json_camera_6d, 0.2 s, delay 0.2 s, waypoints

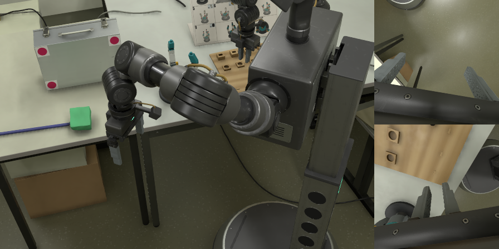R 234 -272 2105, 3 70 72, 76 45 -47, 22. L -155 53 1370, 3 70 71, -42 66 -62, 110. Base. Camera 1494, -3 -70 -71
{"right": {"position": [0.234, -0.272, 2.105], "rotation": [0.647, -0.559, 0.518, 0.762, 0.447, -0.469], "gripper": 0.022}, "left": {"position": [-0.155, 0.053, 1.370], "rotation": [0.907, 0.281, -0.315, -0.421, 0.658, -0.625], "gripper": 0.110}, "base": [0.000, 0.000, 0.000]}

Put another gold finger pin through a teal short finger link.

{"right": {"position": [0.335, -0.246, 2.145], "rotation": [0.140, -0.708, 0.692, 0.989, 0.074, -0.125], "gripper": 0.022}, "left": {"position": [-0.155, 0.053, 1.371], "rotation": [0.907, 0.281, -0.315, -0.421, 0.657, -0.625], "gripper": 0.110}, "base": [0.000, 0.000, 0.001]}
